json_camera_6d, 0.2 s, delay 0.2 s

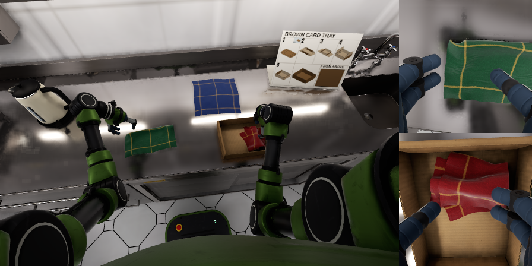R 288 -22 861, 13 46 88, 18 86 -47, 57, tips 0 -38 145, 12 37 146, -12 36 147. L -359 -19 873, -1 43 90, 97 -21 11, 56, tips 0 37 145, 12 -35 146, -12 -36 147. Base. Camera 847, 0 -48 -88
{"right": {"position": [0.288, -0.022, 0.861], "rotation": [0.975, -0.221, -0.026, 0.183, 0.861, -0.474], "gripper": 0.057, "thumb": [0.000, -0.038, 0.145], "index": [0.012, 0.037, 0.146], "middle": [-0.012, 0.036, 0.147]}, "left": {"position": [-0.359, -0.019, 0.873], "rotation": [-0.238, -0.877, 0.418, 0.971, -0.210, 0.114], "gripper": 0.056, "thumb": [0.000, 0.037, 0.145], "index": [0.012, -0.035, 0.146], "middle": [-0.012, -0.036, 0.147]}, "base": [0.000, 0.000, 0.000]}

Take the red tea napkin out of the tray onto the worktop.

{"right": {"position": [0.295, -0.007, 0.887], "rotation": [0.987, -0.159, 0.033, 0.155, 0.864, -0.479], "gripper": 0.057, "thumb": [0.000, -0.038, 0.145], "index": [0.012, 0.036, 0.146], "middle": [-0.012, 0.036, 0.146]}, "left": {"position": [-0.359, -0.019, 0.873], "rotation": [-0.238, -0.876, 0.418, 0.971, -0.210, 0.113], "gripper": 0.056, "thumb": [0.000, 0.037, 0.145], "index": [0.012, -0.036, 0.147], "middle": [-0.012, -0.036, 0.147]}, "base": [0.000, 0.000, 0.000]}
